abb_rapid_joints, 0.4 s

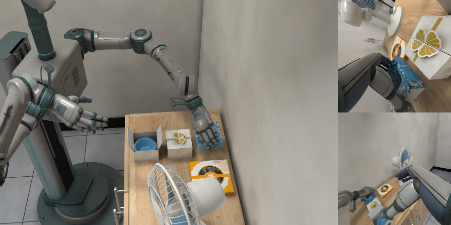R joints 153 105 91 139 60 107 -117, 369 -283 367, 55 60 -58, 74 -67 2, 93, tips 15 -10 122, 21 103 119, 4 105 123, -13 105 119, -28 101 98. L joints 95 14 85 63 -79 -51 -18, 706 -67 84, 47 13 -87, -27 96 0, 93, tips 15 19 118, 21 -101 120, 4 -93 123, -12 -93 119, -28 -91 103. Torso joints 686. Camera 785 -1016 1198, -17 67 -72, 97 23 -1
T_ROB_R: MoveAbsJ [153.2,105.5,90.9,138.7,60.2,107.0,-117.0], vmax, fine, tool0;
T_ROB_R: g_MoveTo 93.1;
T_ROB_R: Set_thumb [14.9,-9.7,122.0];
T_ROB_R: Set_index [21.3,103.4,119.1];
T_ROB_R: Set_middle [3.9,105.1,122.9];
T_ROB_R: Set_ring [-12.6,105.4,119.5];
T_ROB_R: Set_little [-28.4,101.5,98.4];
T_ROB_L: MoveAbsJ [94.8,13.6,85.4,63.1,-79.4,-50.7,-18.0], vmax, fine, tool0;
T_ROB_L: g_MoveTo 93.1;
T_ROB_L: Set_thumb [15.3,18.8,117.6];
T_ROB_L: Set_index [21.1,-101.3,119.8];
T_ROB_L: Set_middle [4.0,-93.2,123.0];
T_ROB_L: Set_ring [-12.3,-93.2,119.3];
T_ROB_L: Set_little [-28.1,-91.3,103.4];
Set_torso [685.5];

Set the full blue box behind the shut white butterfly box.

T_ROB_R: MoveAbsJ [153.1,106.0,90.8,139.1,60.2,106.8,-117.0], vmax, fine, tool0;
T_ROB_L: MoveAbsJ [89.2,14.2,84.4,63.0,-85.0,-45.4,-19.1], vmax, fine, tool0;
T_ROB_L: g_MoveTo 86.3;
T_ROB_L: Set_thumb [12.8,12.8,118.7];
T_ROB_L: Set_index [20.5,-93.6,122.4];
T_ROB_L: Set_middle [4.6,-84.2,122.9];
T_ROB_L: Set_ring [-12.3,-91.5,119.5];
T_ROB_L: Set_little [-28.2,-91.8,102.6];
Set_torso [688.1];
